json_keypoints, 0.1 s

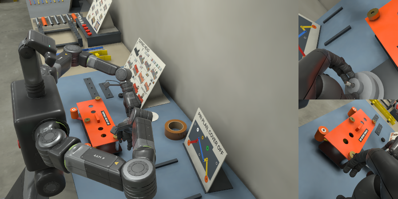R 296 -102 183, 0 0 -100, -16 99 0, 44, tips 15 17 124, 24 76 125, 6 76 125, -10 40 66, -22 39 59. L 411 170 96, -3 -2 -100, -8 100 -2, 26, tips 15 -24 125, 23 -65 126, 6 -65 125, -10 -43 56, -22 -42 51. Base. Camera 11 -1030 1063, 32 76 -56, 92 -39 1
{"right": {"points": [296.5, -101.9, 302.7, 301.5, -133.4, 182.7, 291.0, -70.7, 182.6], "thumb": [14.8, 17.4, 123.9], "index": [23.9, 75.9, 125.1], "middle": [6.0, 76.0, 124.7], "ring": [-9.9, 40.5, 66.0], "little": [-21.5, 39.4, 59.5]}, "left": {"points": [414.6, 172.8, 215.6, 409.1, 193.3, 95.2, 413.1, 147.1, 96.1], "thumb": [14.7, -23.7, 124.7], "index": [23.1, -65.3, 126.1], "middle": [6.2, -65.0, 125.3], "ring": [-10.2, -42.7, 56.2], "little": [-21.9, -41.6, 51.2]}, "base": [0.0, 0.0, 0.000]}

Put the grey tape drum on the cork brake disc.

{"right": {"points": [296.4, -102.0, 302.8, 301.5, -133.7, 182.8, 290.9, -70.6, 182.7], "thumb": [14.9, 17.5, 124.0], "index": [23.8, 76.0, 125.1], "middle": [6.0, 75.2, 124.9], "ring": [-9.9, 40.5, 66.3], "little": [-20.7, 39.5, 59.5]}, "left": {"points": [420.3, 169.3, 251.7, 409.9, 198.3, 131.7, 423.3, 137.8, 131.9], "thumb": [14.7, -15.7, 124.7], "index": [23.2, -75.9, 126.1], "middle": [6.2, -75.0, 125.3], "ring": [-10.2, -41.2, 60.2], "little": [-21.4, -40.1, 54.2]}, "base": [0.1, 0.1, 0.000]}
